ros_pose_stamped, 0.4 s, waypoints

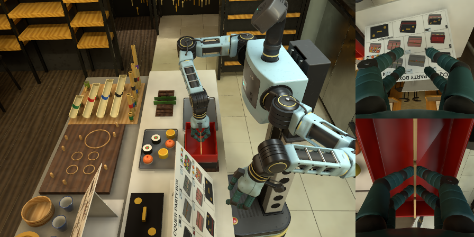R 328 27 917, -4 0 -100, -99 13 4, 0, tips 18 -7 131, 19 7 131, -19 7 131, -19 -7 131. L 298 481 1120, 32 -12 -94, 35 94 0, 34, tips 19 25 131, 19 -25 131, -19 -25 131, -19 25 131. Base. Camera 490 948 1898, -5 -73 -68, -99 11 -5
right_pose: {position: {x: 0.3277, y: 0.0269, z: 0.9168}, orientation: {x: 0.658, y: -0.753, z: -0.014, w: 0.014}}
right_gripper: {position: 0.0000}
right_thumb: {thumb_x: 0.0182, thumb_y: -0.0065, thumb_z: 0.1307}
right_index: {index_x: 0.0186, index_y: 0.0074, index_z: 0.1310}
right_middle: {middle_x: -0.0186, middle_y: 0.0070, middle_z: 0.1308}
right_ring: {ring_x: -0.0186, ring_y: -0.0070, ring_z: 0.1307}
left_pose: {position: {x: 0.2984, y: 0.4810, z: 1.1202}, orientation: {x: 0.173, y: 0.969, z: -0.031, w: 0.172}}
left_gripper: {position: 0.0335}
left_thumb: {thumb_x: 0.0186, thumb_y: 0.0247, thumb_z: 0.1310}
left_index: {index_x: 0.0186, index_y: -0.0250, index_z: 0.1311}
left_middle: {middle_x: -0.0186, middle_y: -0.0250, middle_z: 0.1311}
left_ring: {ring_x: -0.0186, ring_y: 0.0250, ring_z: 0.1311}
base: {forward: 0.0000, left: 0.0000, turn_left: 0.000}

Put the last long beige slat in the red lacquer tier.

right_pose: {position: {x: 0.3278, y: 0.0271, z: 0.8894}, orientation: {x: 0.662, y: -0.750, z: -0.015, w: 0.011}}
right_thumb: {thumb_x: 0.0182, thumb_y: 0.0085, thumb_z: 0.1227}
right_index: {index_x: 0.0186, index_y: -0.0171, index_z: 0.1160}
right_middle: {middle_x: -0.0186, middle_y: -0.0171, middle_z: 0.1164}
right_ring: {ring_x: -0.0186, ring_y: 0.0156, ring_z: 0.1176}
left_pose: {position: {x: 0.2983, y: 0.4809, z: 1.1202}, orientation: {x: 0.173, y: 0.969, z: -0.031, w: 0.172}}
left_gripper: {position: 0.0339}
left_thumb: {thumb_x: 0.0186, thumb_y: 0.0246, thumb_z: 0.1308}
left_index: {index_x: 0.0186, index_y: -0.0249, index_z: 0.1312}
left_middle: {middle_x: -0.0186, middle_y: -0.0249, middle_z: 0.1312}
left_ring: {ring_x: -0.0186, ring_y: 0.0249, ring_z: 0.1312}
base: {forward: -0.0002, left: 0.0000, turn_left: 0.000}
